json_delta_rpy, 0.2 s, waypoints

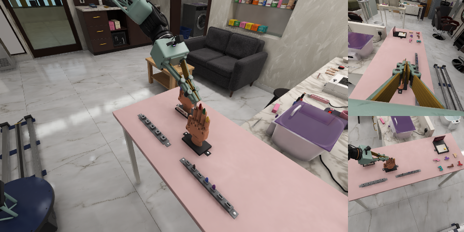R 956 -552 1057, 1 -80 -60, -100 -1 0, 1. Camera 571 -895 1395, 49 58 -65, 79 -62 3

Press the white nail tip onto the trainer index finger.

{"arm": {"position": {"x": 0.4, "y": -0.8, "z": 0.3}, "rotation": {"roll": 0.0, "pitch": -0.1, "yaw": 0.0}, "grip": 0.00}}
